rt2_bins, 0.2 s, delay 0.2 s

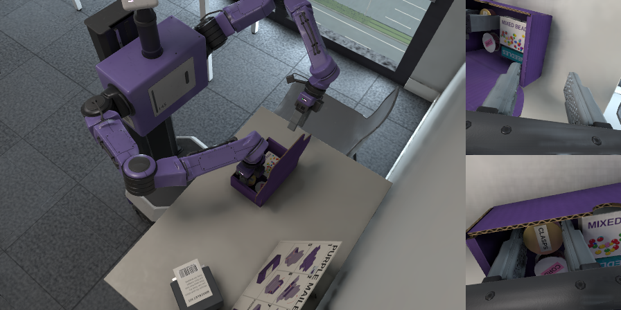R 494 -14 24, 0 0 -100, -4 100 0, 44. L 505 211 122, 2 -53 -85, -3 85 -53, 55. Base. Camera 868 -528 1230, -34 39 -86, 74 67 1

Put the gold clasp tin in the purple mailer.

0 128 128 128 128 128 128 149 128 128 128 128 128 128 106 128 128 128
